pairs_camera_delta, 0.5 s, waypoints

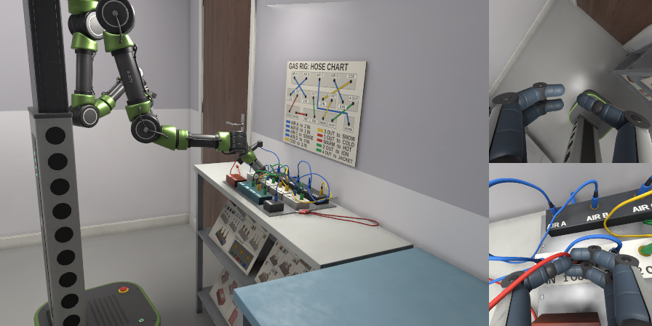R 73 39 1629, 57 64 52, 39 36 -85, 0, tips 0 -6 127, 12 8 130, -12 -2 127. L -507 -219 1949, -12 83 55, 86 37 -36, 16, tips 0 17 130, 12 -16 131, -12 -16 130. Base. Camera 1334, 3 -97 -24

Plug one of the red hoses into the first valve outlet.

R: position x=+0 y=+7 z=+1 rotation rx=-0.4 ry=+0.1 rz=+0.2 grip=+1 thumb thumb_x=+0 thumb_y=+18 thumb_z=-13 index index_x=+0 index_y=-15 index_z=-9 middle middle_x=+0 middle_y=-7 middle_z=-5 | L: position x=+0 y=+0 z=-1 rotation rx=+0.1 ry=+0.0 rz=+0.1 grip=+1 thumb thumb_x=+0 thumb_y=+0 thumb_z=+0 index index_x=+0 index_y=+1 index_z=+0 middle middle_x=+0 middle_y=+1 middle_z=+0 | base forward=+0 left=+0 turn_left=+0.0
